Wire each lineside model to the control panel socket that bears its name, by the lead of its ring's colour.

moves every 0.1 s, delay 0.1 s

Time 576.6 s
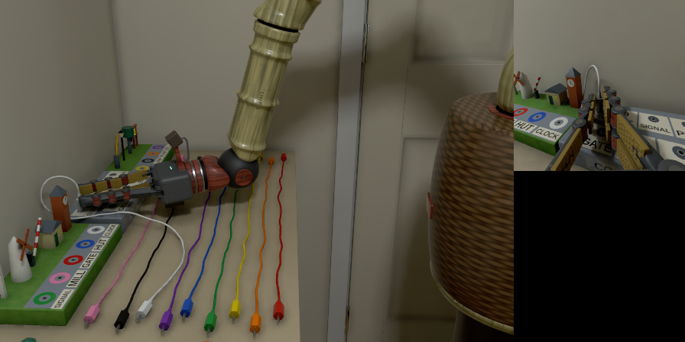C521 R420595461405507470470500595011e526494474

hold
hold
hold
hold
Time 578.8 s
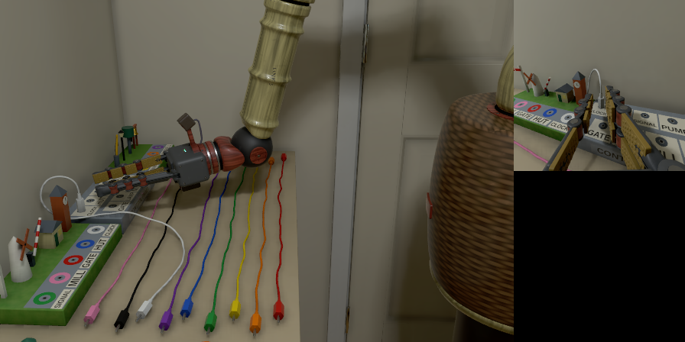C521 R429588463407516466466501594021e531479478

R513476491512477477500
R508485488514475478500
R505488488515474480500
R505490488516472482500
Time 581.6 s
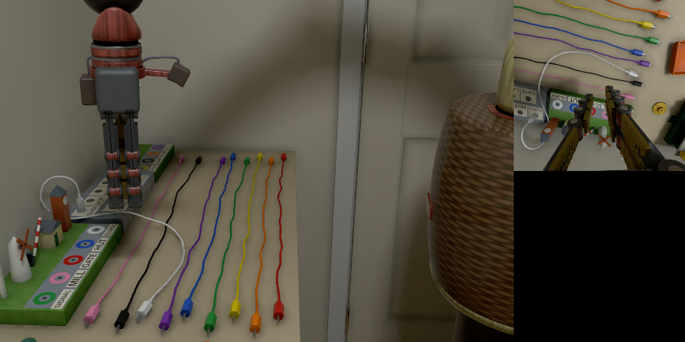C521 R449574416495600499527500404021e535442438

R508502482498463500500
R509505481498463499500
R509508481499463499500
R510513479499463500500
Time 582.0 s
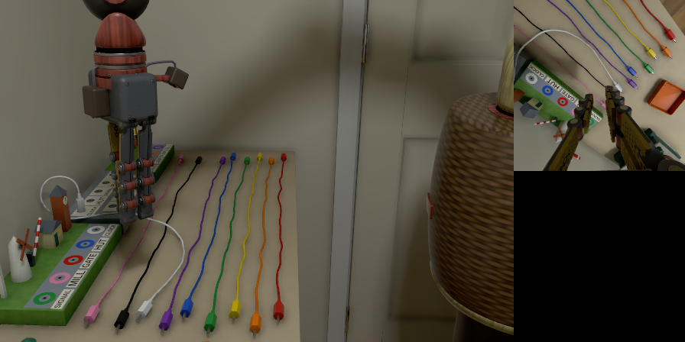C521 R452576409498600494572498430021e535443435

R511522480498466500500
R510534485498472500500
R507542491499480500500
R504539497499490500500
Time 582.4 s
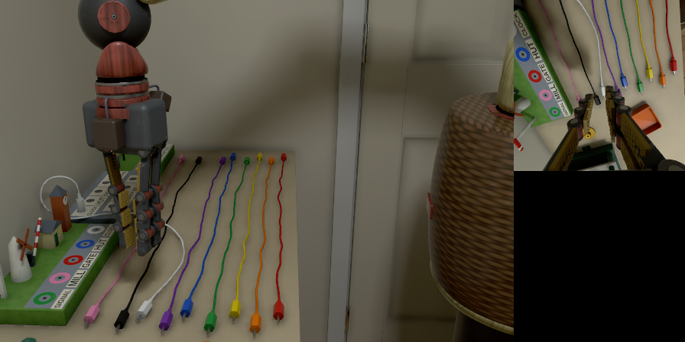C521 R456585401501600492595496471021e533449431

R502527500
R502512501
hold
hold
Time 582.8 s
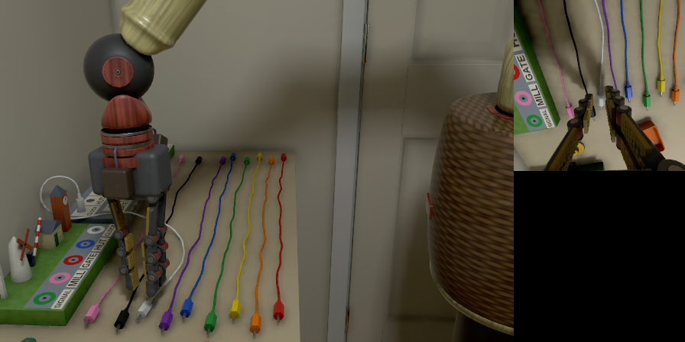C521 R456598400502600492598496479021e529456429

hold
R501499501500500501500
R503500500500500503500
R505500499500501504500
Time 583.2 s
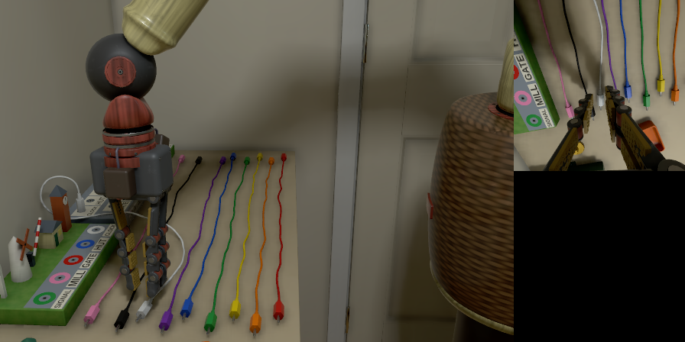C521 R457598399502600492598497479021e529456429

R505501499
R502502500
R501504501
R500504501
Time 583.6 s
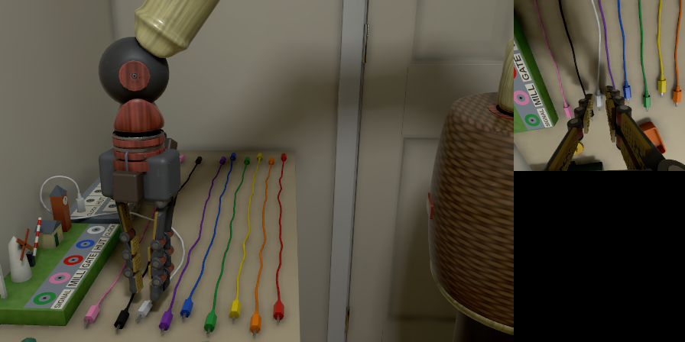C521 R458599399498600492598500478021e530455428

R501504501
R501504501
R501503501
R501503501
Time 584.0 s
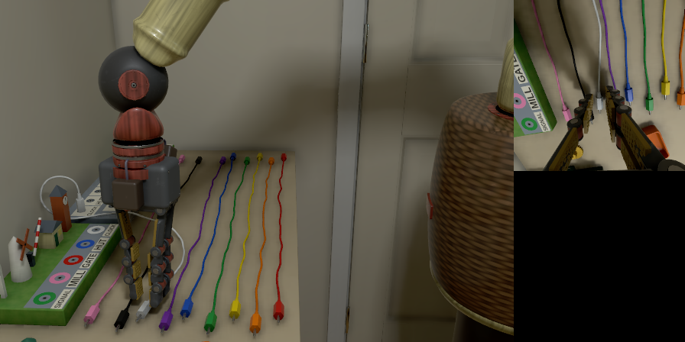C521 R458601399498600492598500478021e529457428

R501503501
R502504501
R502503501
R502503501
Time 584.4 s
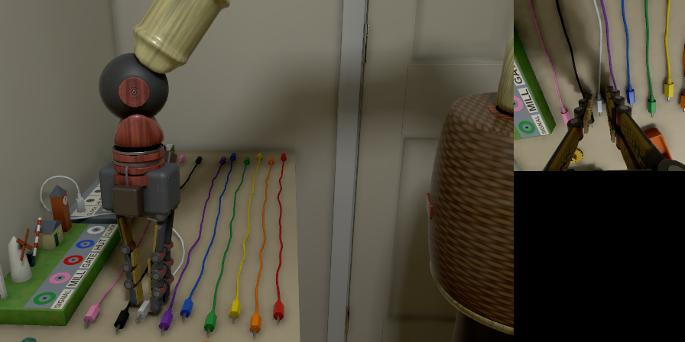C521 R457603399498600492598500478021e528459428

R501503500
R501504500
R501498501
hold
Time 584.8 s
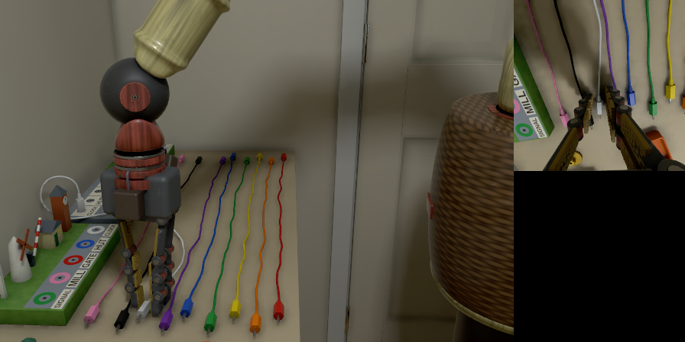C521 R458605399498600492598500478021e528460428

hold
hold
hold
hold
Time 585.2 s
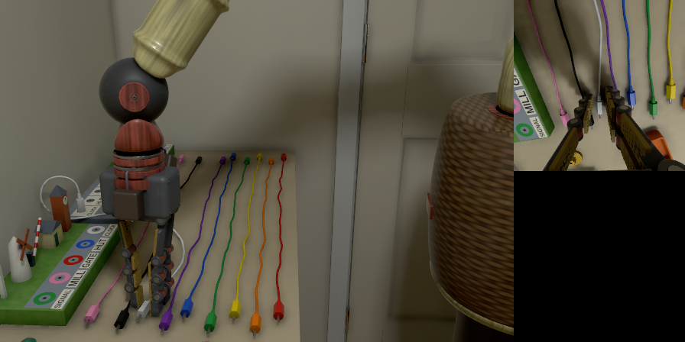C521 R457605399498600492598500478021e528459428

R501498500500500501479
hold
hold
hold
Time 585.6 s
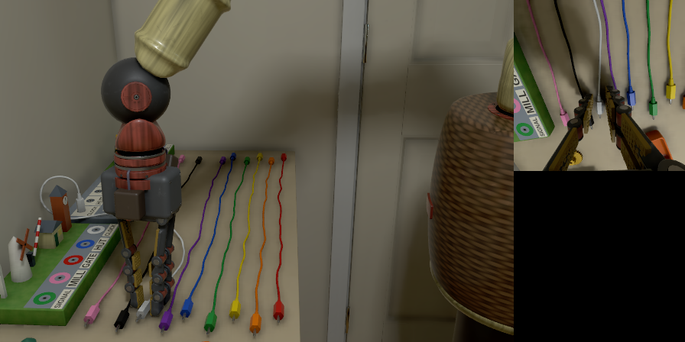C521 R458605399498600492598500478020e528459428

R501498501
hold
hold
hold
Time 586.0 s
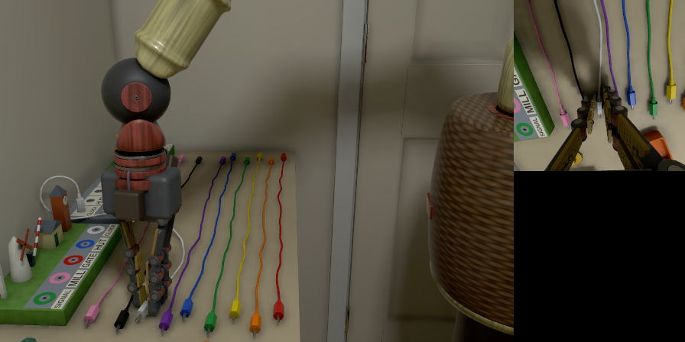C521 R458605399498600492598501478013e528459428

R502494502
R502482505
R502468512501498500500
R500456524507492498500
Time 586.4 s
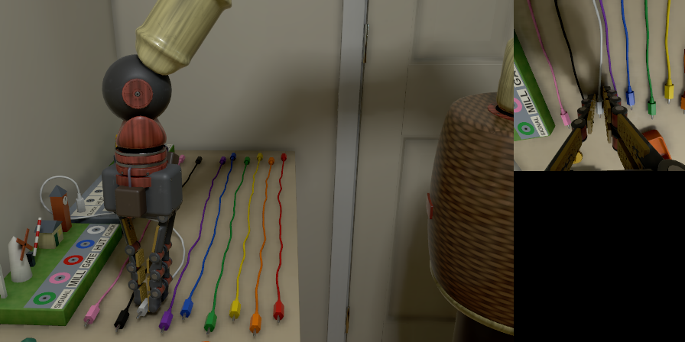C521 R458603400498600492598501478013e529457428

R500456534514485497500
R498465534520481498500
R498476530522479499500
R499484526523479501500
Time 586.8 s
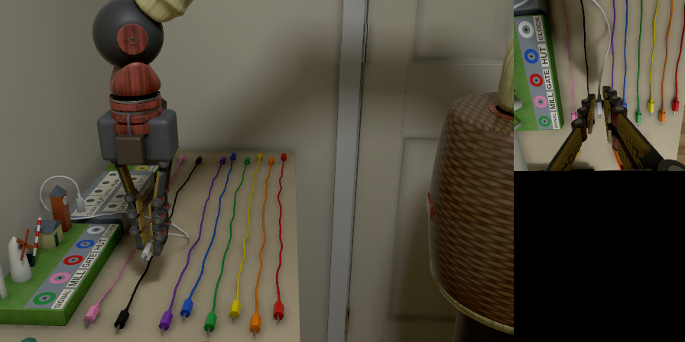C521 R457587411500600507600501496013e534448431

R499486526523479503500
R500487526523478505500
R501487526522478506500
R501488526521478508500
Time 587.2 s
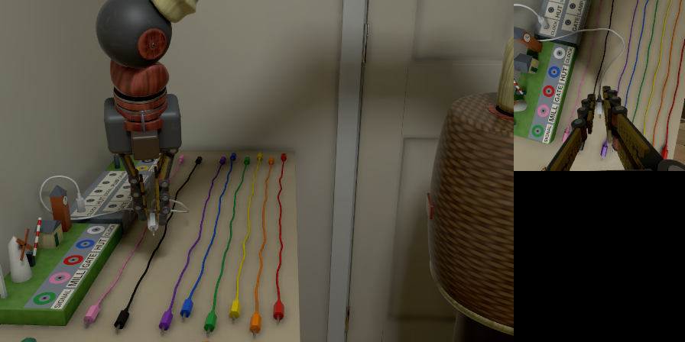C521 R457581422490593536597500525013e537446426

R500488527520478510500
R498488526520478511500
R497487526519479512500
R494486524518479513500
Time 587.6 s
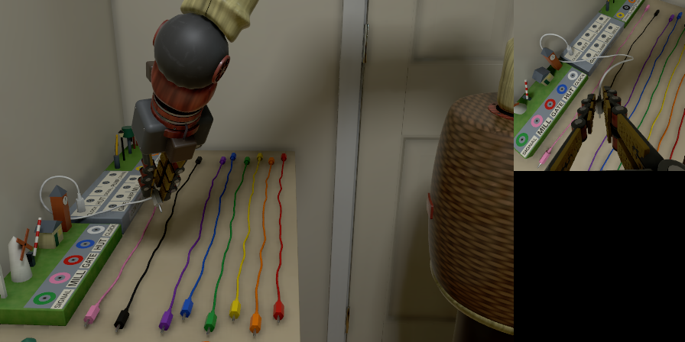C521 R456577433465577553585501553013e543444424

R490486520517478515500
R484487511515478516500
R480489503514478517500
R476492498512478519500
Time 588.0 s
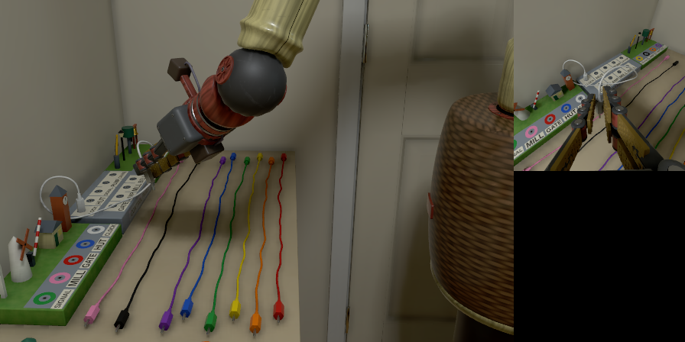C521 R452572441436554555565500576013e547446426

R473497498511478520500
R468506502509477520500
R466517506508479519500
R471533507505483515500
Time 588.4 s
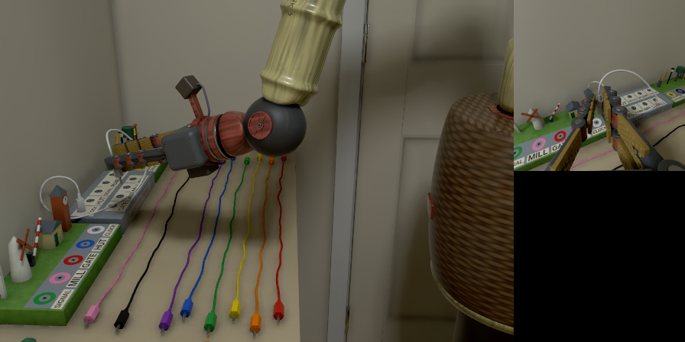C521 R440570441412527539540500592013e543457430

R479542506503488511500
R488540504
R495528502
R499513500
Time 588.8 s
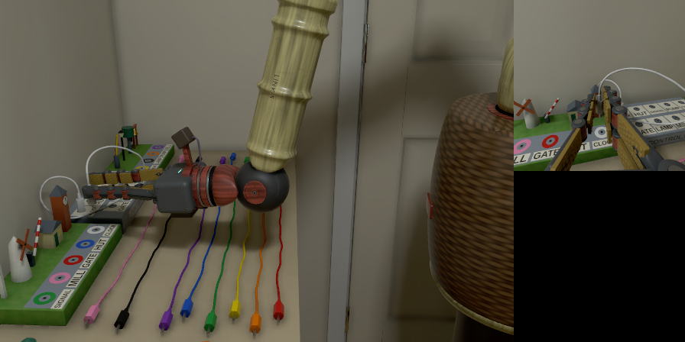C521 R430586443403510524524500597013e532480436

hold
hold
hold
R501499501
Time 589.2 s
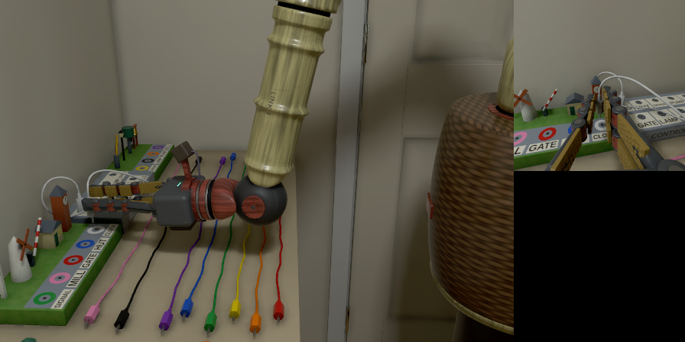C521 R429589443403510523524500597013e531484436

hold
hold
hold
hold
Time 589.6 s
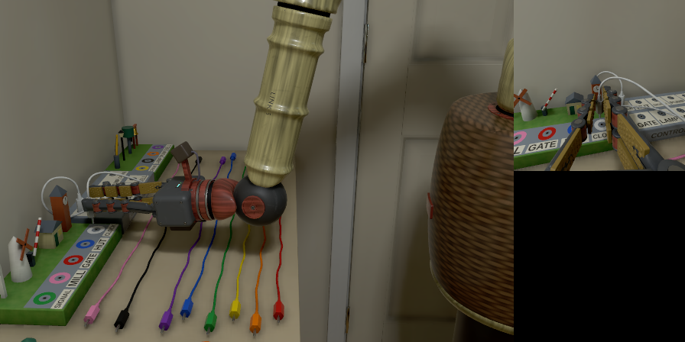C521 R429589443403510523524500597013e531484436

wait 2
R502498502
R503498502
R503500502
R502502501
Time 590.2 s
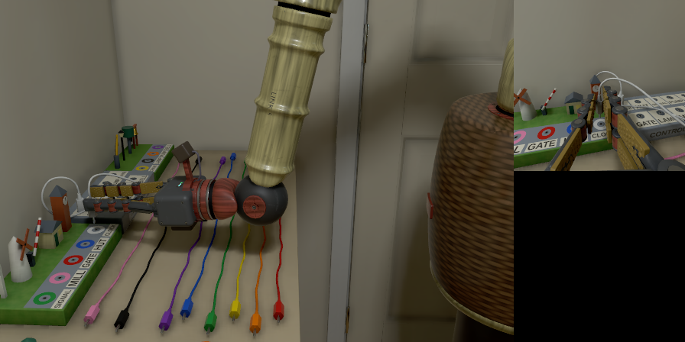C521 R430589444403510523523500597013e531484436

R502504501
R502504501
R502504501
R501503501
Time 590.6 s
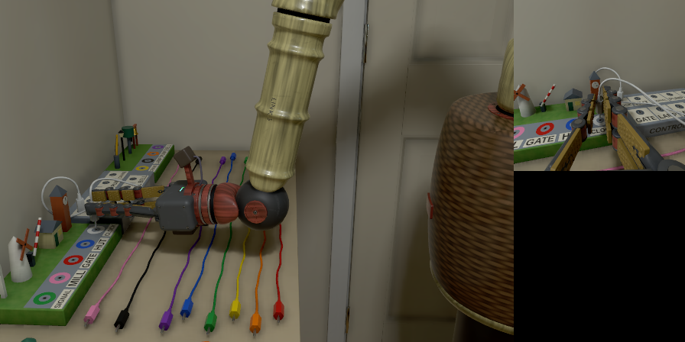C521 R430592444403510523524500597013e531485436

R501503500
R501503500
R502504500
R502506501
